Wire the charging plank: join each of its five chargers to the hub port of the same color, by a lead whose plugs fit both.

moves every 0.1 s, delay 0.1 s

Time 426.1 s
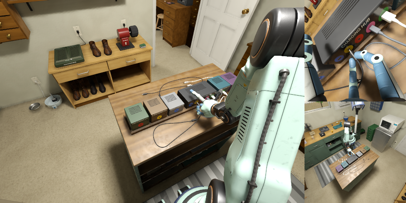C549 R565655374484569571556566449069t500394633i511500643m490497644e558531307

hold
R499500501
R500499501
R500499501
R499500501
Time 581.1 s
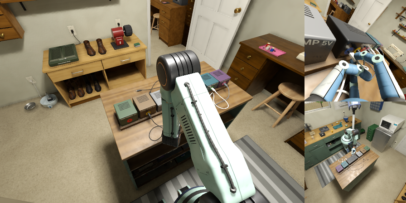C549 R540656379535511593594492466015t500528603i509500641m491499642e514563328

R498499501499499501500
R498499501
R498500501
R499501501
hold
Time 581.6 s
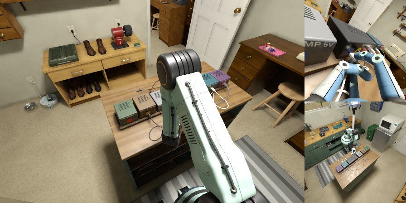C549 R539655379534512593594493467015t500528603i509500641m491499642e514562328

R501501502
R501500502
hold
R499499502
R497499501
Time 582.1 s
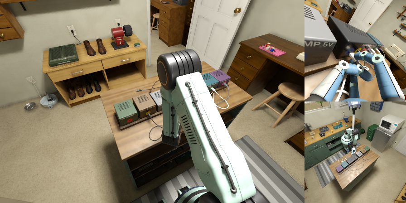C549 R540655379534512593594493467015t500528603i509500641m491499642e514562328

R496500500
hold
R498501501
R500501503
R502501504
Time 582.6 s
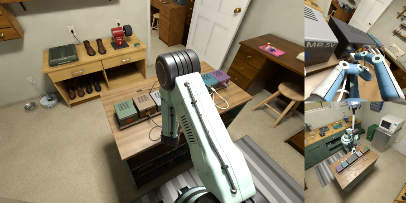C549 R539655379534512593594493467015t500528603i509501641m491500642e513562327

R502502504
R499502504
R496500503
R495500502
hold
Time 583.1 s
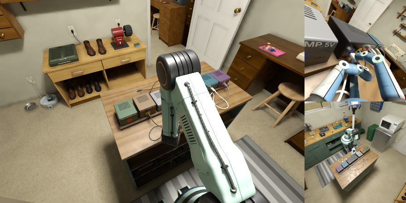C549 R539656380534512593594493467015t500528603i508502641m490501643e513562328

R499500503
hold
hold
hold
R497500504
R496500504
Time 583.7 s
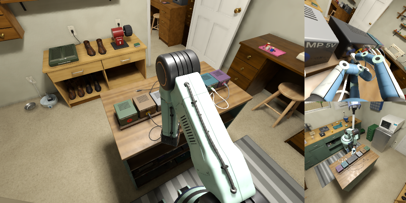C549 R539656379534512593594493467015t500528603i508503642m490501643e513562328

R498500505
R501500507
R501500507
R500501506
R497501502
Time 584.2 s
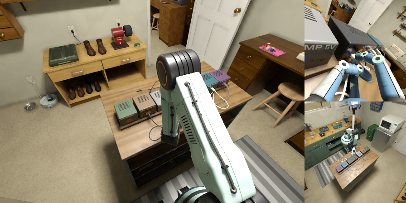C549 R539655381534512593594493467015t500528603i508503641m490502643e514562328

R495501500
hold
R497500502
R500500503
R502500505
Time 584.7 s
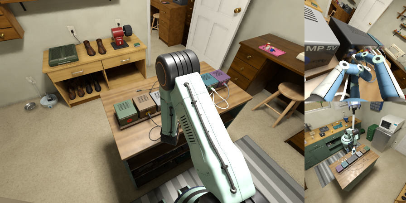C549 R538656381534512593594493466016t500528603i508504642m490503643e513562328

hold
R499500504
R496500503
R494500502
R495501502
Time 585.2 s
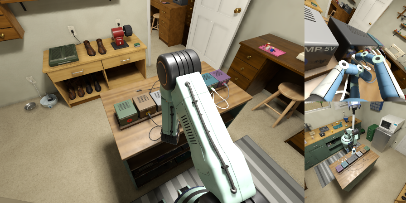C549 R538655381534512593594493466015t500528603i508503642m490502643e513562328

R496501503
R499501505
R501500506
hold
R498500504
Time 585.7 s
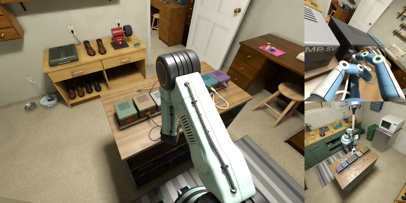C549 R538656382534512593594493466016t500528603i508504642m490503643e513562328

R498500502
R499500501
hold
hold
R498500501500498500500
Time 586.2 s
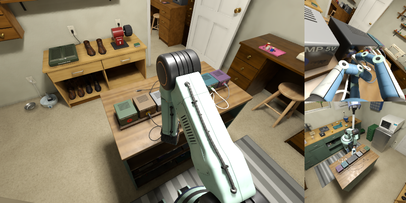C549 R538656381534512593594493467016t500528603i509503642m490503643e513562328

R498500501500497500500
R498501501500497500500
R497501501500497500500
R497500501500497500500
R497500501
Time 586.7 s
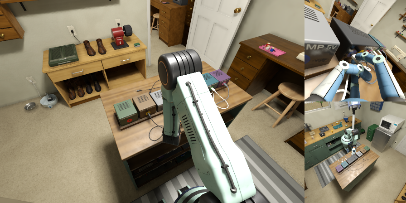C549 R538656381531512594595493470016t500528603i509504642m490503643e515562328

hold
R498500502501499500500
R497500502
R496500502500499500500
R496500502
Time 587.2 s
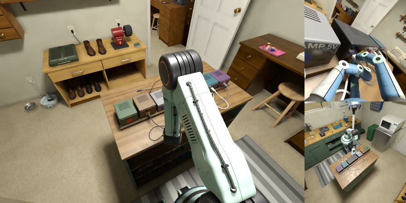C549 R538656381529511595596493472016t500528603i508505642m490504644e515563329

hold
R498501503
R499501504
hold
R497500503
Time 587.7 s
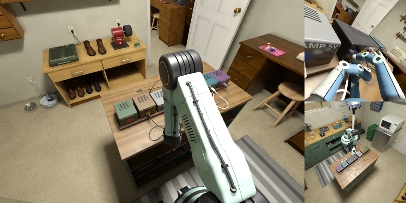C549 R538656381529512595596492472016t500528603i508505642m490504644e515563329

hold
hold
R498500504
hold
R496500503
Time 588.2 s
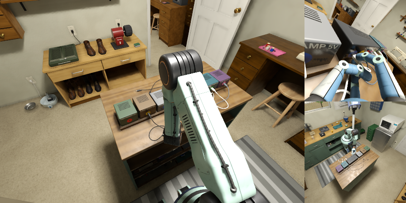C549 R538656381529512595596492472016t500528603i508505642m490504644e515563329

R494500503
R494499503
hold
R498500505
R500500506
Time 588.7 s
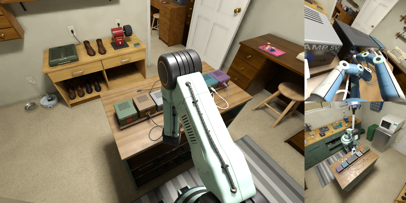C549 R537655381529512595596492472017t500528603i508506642m490505644e514562328

R500500506
R498501506
R495501504
R493500503
R494500504
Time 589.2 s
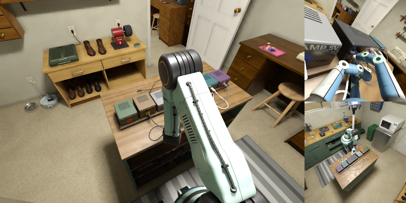C549 R537656382529512595596492472017t500528603i508505642m490505644e515562329

hold
R498500504
R500500504
R500500503
R500500502
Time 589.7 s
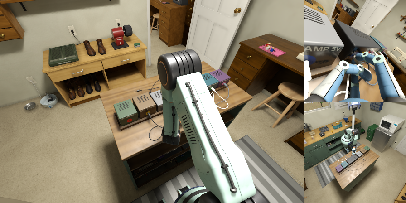C549 R536656382529512595596492472016t500528603i508504642m490504643e514562328

hold
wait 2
R500500501i489497494m512497494
R500500500
hold
Rt500499501
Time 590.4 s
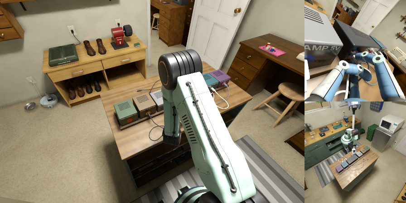C549 R537656381528512595596493473016t500528603i509503642m490503643e515562328

hold
Ri493498497m508499497
hold
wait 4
R501500500
R501500499
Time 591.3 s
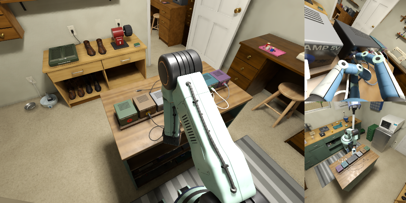C549 R537656381528512595596493473015t500527604i509503642m489503644e515562328

hold
hold
Ri496499498m505500498
hold
Rt500500499
Ri495499498
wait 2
R501499498t500501500
R502499497500501500500
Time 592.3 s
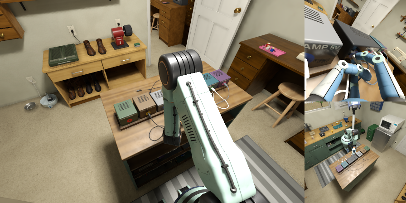C549 R537656381528512595596493473016t500527603i509503642m489502644e515562328

R503500496t500501498
R503500495
R503500495
R502500495
R502500495
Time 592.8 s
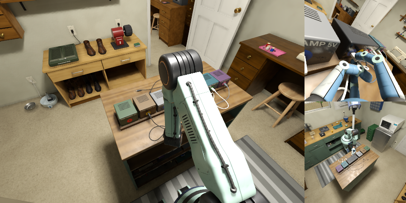C549 R538655379529512595596493472016t500528601i509502642m489502644e515562328

R502500495
R502500495
R502500495
R502500496
hold
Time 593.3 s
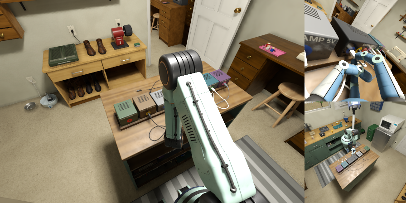C549 R539655377529512595596493472016t500528601i509502642m490503644e515563329

hold
hold
Ri483492487m517493488
Rm518493488
Rm517494489
Rt500500501i484494489m516498491
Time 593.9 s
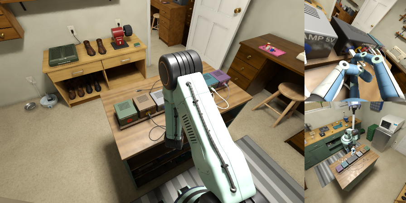C549 R539655377529512595596493472013t500528601i507501641m492499642e515563329

hold
hold
Rt500500501
hold
hold
R500500503
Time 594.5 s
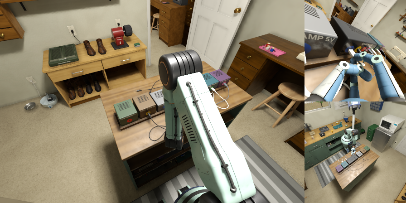C549 R540655377529512595596493471013t500528603i507500641m492499642e515563329

R501500504
R500500505
R499500505
R496500505
R493501504
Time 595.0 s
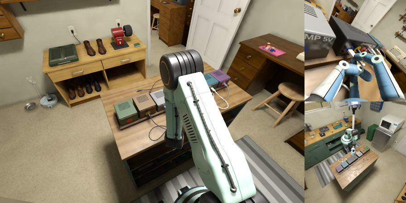C549 R540655377529512595595492471013t500528602i507501641m492499642e516563329

hold
R497501504
R500501506
R502500507
hold
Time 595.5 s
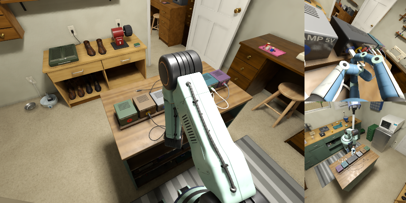C549 R539656378529512595595493471013t500528603i506501641m492500642e515563329

R499500507t500500498
R496500506t500500499
R494500505
R496500505t500500501
R499500506500499500500
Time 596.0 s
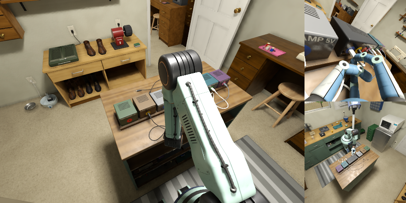C549 R539656378530512595595492471013t500528601i506502641m491501642e515563329

R500500504
R500501502
R500501502
hold
hold
R501500500
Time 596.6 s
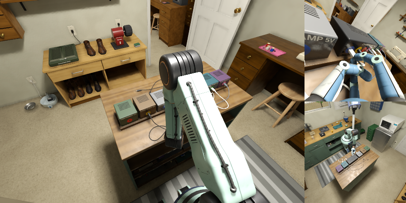C549 R540656378529512595596492472013t500528602i507501641m492499642e515563329

R502500498
R501500498
R500500498
hold
hold
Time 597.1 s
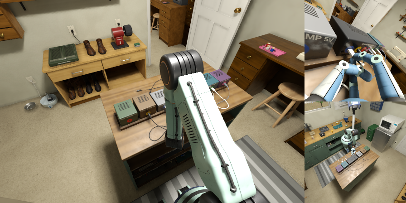C549 R540656377529512595596493472013t500529602i507499640m492497641e516563329

Ri511506501m489506501
Ri509505500m491505500
Rt500500499i509505499m491505499
Ri509506503m491507503
Ri503505505m497506504
Ri498503504m501505504
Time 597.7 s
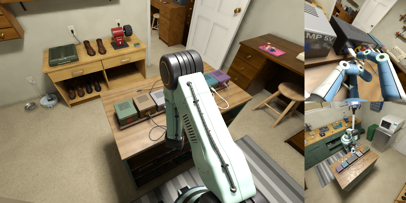C549 R540656377529512595596492472025t500528601i516504640m483503641e516563329

Ri497501503m503503503
Rt500500501i498500502m503501502
Ri499501502m502501501
hold
hold
R496498487
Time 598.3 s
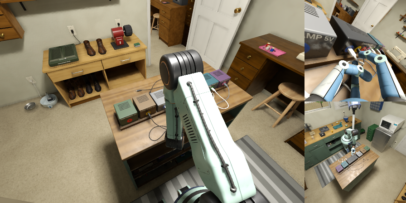C549 R540656377529512595596492472027t500529602i515509646m484509646e516563329

R492493475
R493484476
R496476485499501501500
R498472494496505504500
R499473500493510508500
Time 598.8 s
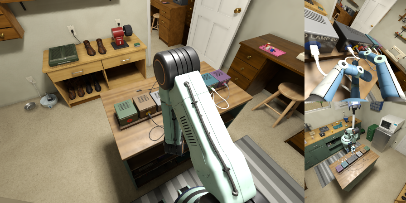C549 R537649368529513595596493472026t500529602i515509647m484509646e512556323

R498476502491511512500
R498480502491510514500
R499484503492509515500
R498486505493509515500
R498486506493508516500
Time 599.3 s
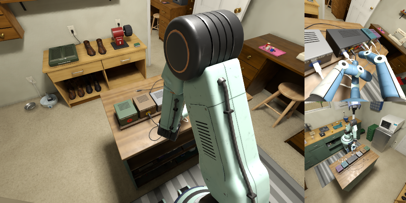C549 R537638368539534585589508455026t500529602i515509647m484509646e518531302

R498487506494507516500
R497487507495506517500
R496487509495506517500
R495486512496505517500
R494485514498503516500
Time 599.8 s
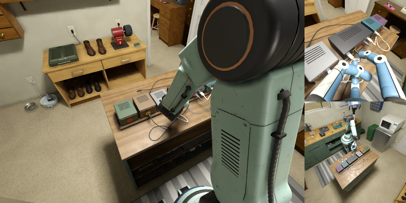C549 R535631371536555575576529442026t500528602i515509647m484509646e527520287

R496490510499502511500
hold
hold
R500500500
hold
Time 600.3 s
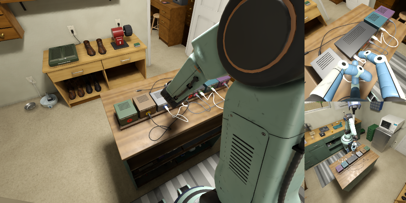C549 R533627375529562573569539439026t500528602i515509647m484509646e531517282

B501497500
B502492500
B503485500
B505479499
B507475499
B507472499
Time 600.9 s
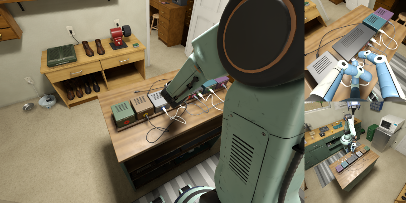C549 R534627375529562573569539439026t500529602i515509647m484509646e531517283

B508469499
B509466499
B509464499
B508465499
B508466499
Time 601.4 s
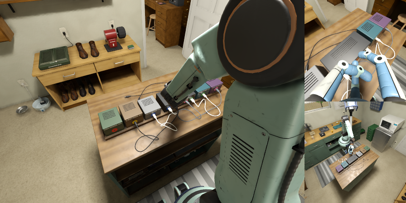C549 R533627375529562573569539439026t500529602i515509647m484509646e530517282

B508469499
B507471499
B506475499
B505481499
B504486500
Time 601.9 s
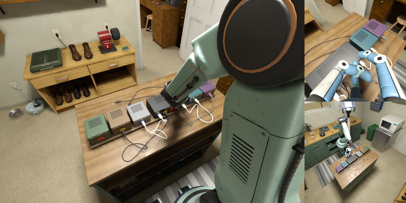C549 R533627375529562573569539439026t500528602i515509647m484509646e530517282

B502492500
hold
hold
hold
hold
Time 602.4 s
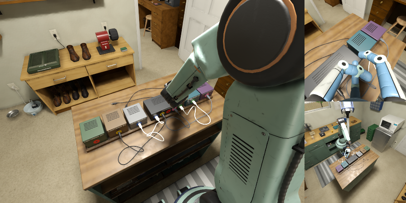C549 R533627375529562573569539439026t500528602i515509647m484509646e531517282

hold
Ri505503500m496503500
hold
Ri504502500
hold
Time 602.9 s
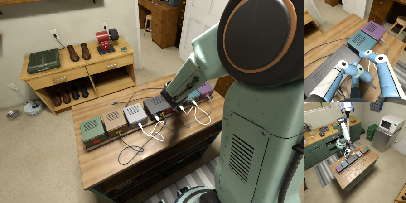C549 R533627375529562573569539439030t500529602i518511646m482511646e531517282

hold
hold
hold
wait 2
R484500502497493502500
R469501505495486505500
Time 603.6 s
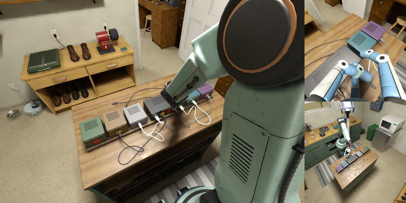C549 R533627375528563573570539440033t500529602i519511647m481512646e531517282

R466502506493483505500
R469503506492482505500
R472503505492483505500
R474503505492483504500
R475503505493483504500
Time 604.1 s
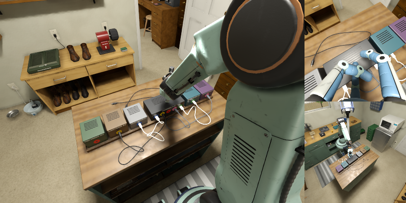C549 R515629378500574568583538459033t500529602i519511647m481512646e531517282

R476503505492483503500
R477503505492483503500
R478502506492483502500
R478502505493482502500
R479502505493482502500
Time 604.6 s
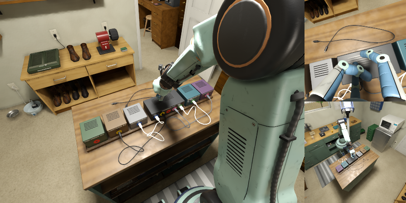C549 R501631380477582552591537482033t500528602i519511647m481512646e531519287

R479502505493482502500
R480503505493482501500
R480502505493482501500
R480502505494483501500
R481503505494483501500
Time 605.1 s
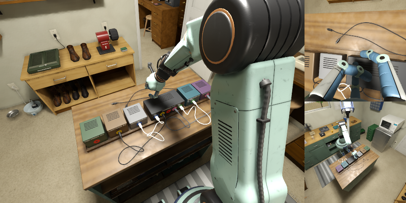C549 R490632382462587530592538509033t500528602i519511647m480512646e529524296

R481504505494482501500
R481503505495482500500
R480503504495482500500
R481503504495482500500
R481504505495482499500
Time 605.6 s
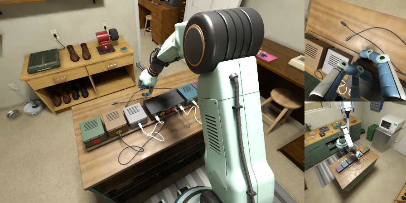C549 R479634384456589506585539535033t500529602i519511647m480512646e526532307

R480504505496482499500
R479505504496482499500
R479506504496482499500
R480507505497482498500
R479510505497482498500
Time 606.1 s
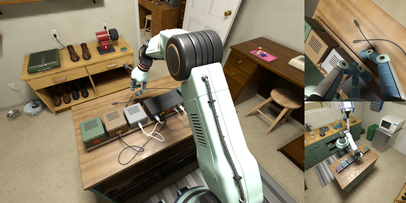C549 R468637385461591485570540559033t500529602i519511647m480512646e519546318

R479513504497482498500
R480518504497482497500
R482524504497482497500
R486533503497483496500
R490537502498485496500
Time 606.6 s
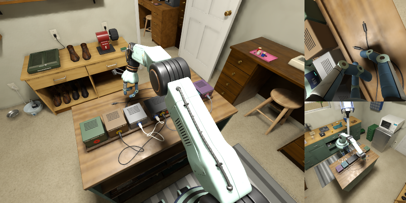C549 R458647387475591468548541578033t500528602i519511647m480512646e508569329

R494526501499491498500
R498508501
R500499500500500500500
hold
hold
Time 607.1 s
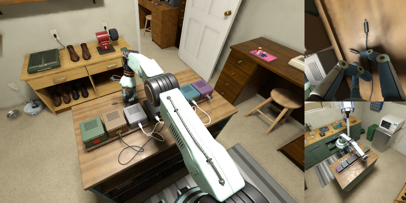C549 R456655387482591463541541582033t500529602i519511647m480512646e504586333

R499505494495503502500
R498510488491505505500
R498514488492505505500
R498514492494504503500
R499510496
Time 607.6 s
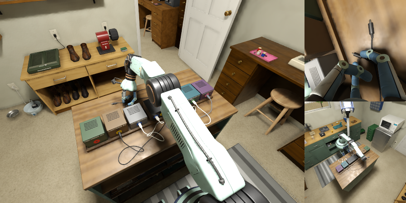C549 R455660383474586456543551574033t500529602i519511647m481512646e505587333

hold
hold
hold
R500501499
R500503498500499501500
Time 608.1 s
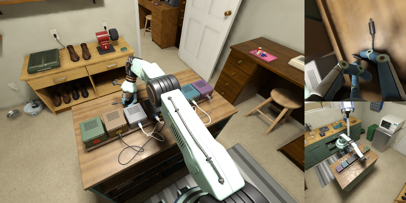C549 R455662382474585454543553573033t500528602i519511647m481512646e505589334

R500503499
R501503500
R501503500
R500503500
R500504500
